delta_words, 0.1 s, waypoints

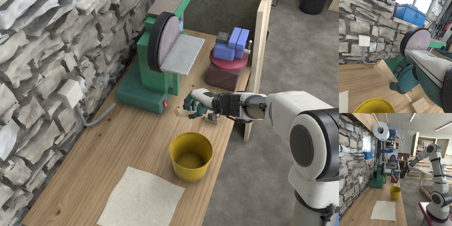R 50 791 614, -40 92 5, -44 -24 87, 13, tips 16 32 124, 21 60 125, 4 59 125, -12 55 122. Camera 1111, -2 79 61, 100 2 0

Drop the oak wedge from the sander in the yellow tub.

R left 3 down 51 near 39 tipnear 6 cw 7 tipleft 8 close 13t501509498i500494498m500496499r500501500
